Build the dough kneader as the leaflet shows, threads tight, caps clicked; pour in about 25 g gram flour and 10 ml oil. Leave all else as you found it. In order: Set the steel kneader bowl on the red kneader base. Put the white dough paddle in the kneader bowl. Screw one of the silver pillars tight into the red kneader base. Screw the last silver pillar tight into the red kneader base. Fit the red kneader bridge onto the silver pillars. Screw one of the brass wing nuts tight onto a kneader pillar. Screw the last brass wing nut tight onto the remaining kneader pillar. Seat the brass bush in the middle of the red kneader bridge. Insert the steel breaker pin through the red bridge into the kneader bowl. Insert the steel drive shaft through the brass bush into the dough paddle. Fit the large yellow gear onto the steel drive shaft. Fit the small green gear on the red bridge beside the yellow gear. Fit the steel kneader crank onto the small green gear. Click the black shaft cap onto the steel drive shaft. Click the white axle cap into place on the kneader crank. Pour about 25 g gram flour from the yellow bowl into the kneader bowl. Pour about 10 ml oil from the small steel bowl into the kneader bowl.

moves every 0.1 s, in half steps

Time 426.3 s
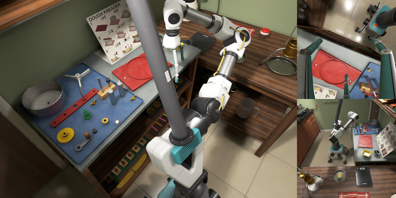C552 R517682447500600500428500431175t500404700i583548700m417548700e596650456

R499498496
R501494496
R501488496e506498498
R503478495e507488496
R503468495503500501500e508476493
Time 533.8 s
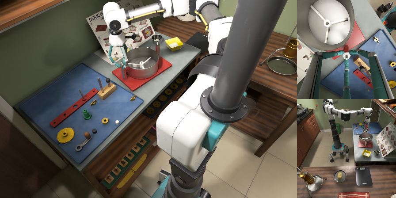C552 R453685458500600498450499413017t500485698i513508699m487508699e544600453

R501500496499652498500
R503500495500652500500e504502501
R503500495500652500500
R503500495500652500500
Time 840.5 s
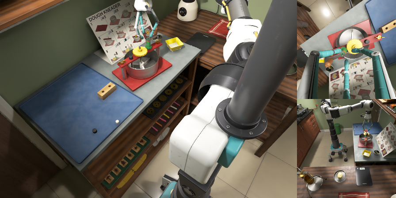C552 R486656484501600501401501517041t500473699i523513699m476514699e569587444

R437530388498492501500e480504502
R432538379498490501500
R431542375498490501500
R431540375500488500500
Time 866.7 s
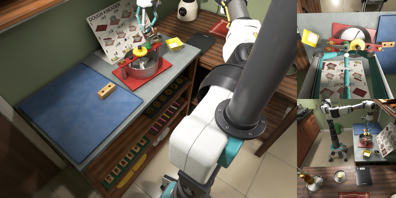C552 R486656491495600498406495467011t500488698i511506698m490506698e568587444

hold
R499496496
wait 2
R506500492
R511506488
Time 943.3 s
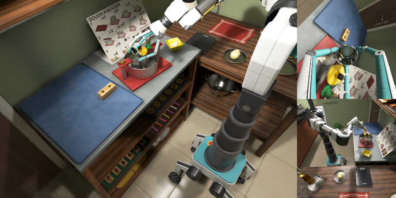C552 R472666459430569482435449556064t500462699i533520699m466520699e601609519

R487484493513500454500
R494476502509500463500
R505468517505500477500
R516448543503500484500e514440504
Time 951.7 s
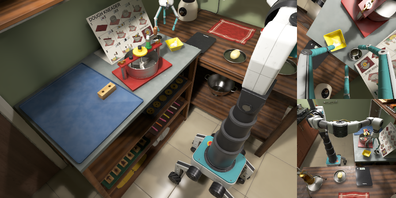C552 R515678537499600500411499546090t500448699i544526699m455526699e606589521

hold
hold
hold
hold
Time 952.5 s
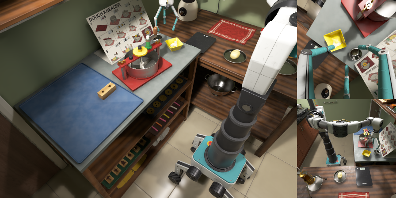C552 R515678537499600500411499546090t500448699i544526699m455526699e606589521

hold
hold
hold
hold
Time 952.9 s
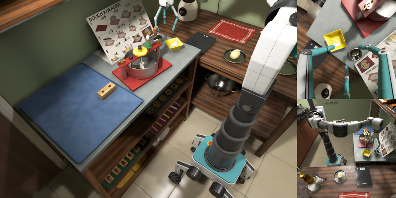C552 R515678537499600500411499546090t500448699i544526699m455526699e606589521

done
